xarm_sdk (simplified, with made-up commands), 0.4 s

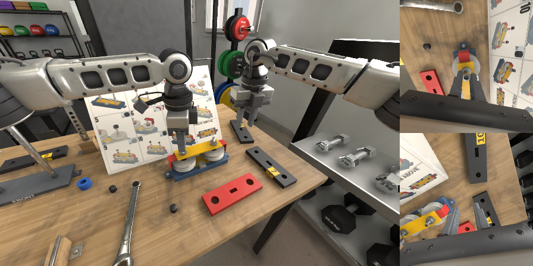R 540 -153 122, 0 0 -100, 18 -98 0, 30. L 447 49 108, 0 0 -100, 100 5 0, 16. Base. Head 0 36. Camera 128 0 379, 81 0 -58, -1 -100 0
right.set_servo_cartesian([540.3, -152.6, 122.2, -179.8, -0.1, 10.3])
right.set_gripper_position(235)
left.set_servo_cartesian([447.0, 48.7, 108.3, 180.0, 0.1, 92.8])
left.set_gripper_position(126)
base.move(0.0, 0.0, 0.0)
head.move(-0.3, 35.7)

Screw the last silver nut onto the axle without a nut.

right.set_servo_cartesian([540.4, -152.5, 122.2, -179.8, -0.1, 10.3])
left.set_servo_cartesian([446.9, 48.6, 97.3, 180.0, 0.1, 62.0])
left.set_gripper_position(4)
base.move(-0.2, 0.0, 0.0)
head.move(-0.2, 35.6)
